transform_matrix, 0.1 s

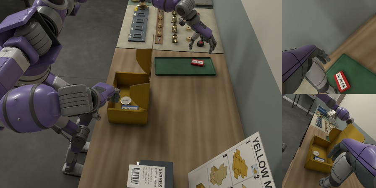R 342 -364 201, 5 17 -98, 31 93 18, 62, tips 15 9 124, 21 86 125, 4 85 125, -13 86 121. L 712 145 98, 0 0 -100, -98 20 0, 80, tips 15 0 124, 23 -95 125, 6 -95 125, -10 -40 66. Base. Camera 504 -894 813, -5 70 -71, 100 9 1
right matrix: -0.950 0.309 0.054 0.342 0.314 0.934 0.170 -0.364 0.002 0.178 -0.984 0.201; gripper: 0.062; thumb: 0.015 0.009 0.124; index: 0.021 0.086 0.125; middle: 0.004 0.085 0.125; ring: -0.013 0.086 0.121
left matrix: -0.199 -0.980 -0.004 0.712 -0.980 0.199 -0.003 0.145 0.004 0.003 -1.000 0.098; gripper: 0.080; thumb: 0.015 0.000 0.124; index: 0.023 -0.095 0.125; middle: 0.006 -0.095 0.125; ring: -0.010 -0.040 0.066
base: 0.000 0.000 0.000

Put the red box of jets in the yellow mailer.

right middle: 0.005 0.086 0.125
left matrix: -0.186 -0.982 -0.003 0.712 -0.982 0.186 -0.003 0.145 0.003 0.002 -1.000 0.061; gripper: 0.076; thumb: 0.015 -0.003 0.124; index: 0.023 -0.092 0.125; middle: 0.006 -0.093 0.125; ring: -0.010 -0.039 0.066
